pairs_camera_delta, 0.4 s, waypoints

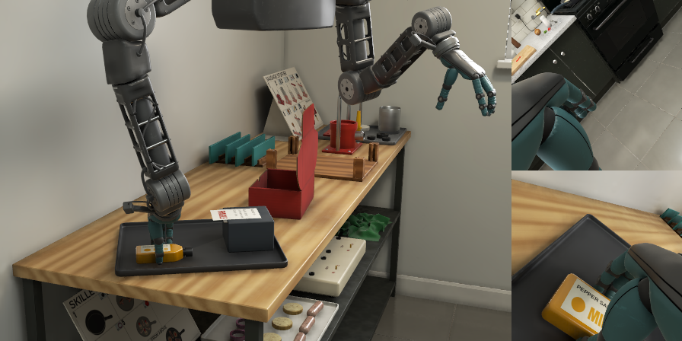R -221 184 1534, -3 93 36, -21 -35 91, 49, tips 16 14 124, 21 78 125, 4 78 125, -13 78 121. L 495 -150 1615, -1 97 25, -75 -17 64, 96, tips 15 12 123, 21 -106 124, 4 -106 125, -13 -107 122. Base. Camera 589, 1 -97 -25

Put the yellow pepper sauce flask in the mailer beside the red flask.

R: position x=+13 y=-49 z=-6 rotation rx=+0.0 ry=+1.7 rz=+0.5 grip=-15 thumb thumb_x=+1 thumb_y=+22 thumb_z=-4 index index_x=+0 index_y=-13 index_z=-2 middle middle_x=+1 middle_y=-8 middle_z=-2 ring ring_x=+0 ring_y=-3 ring_z=-1 | base forward=+0 left=+0 turn_left=+0.0
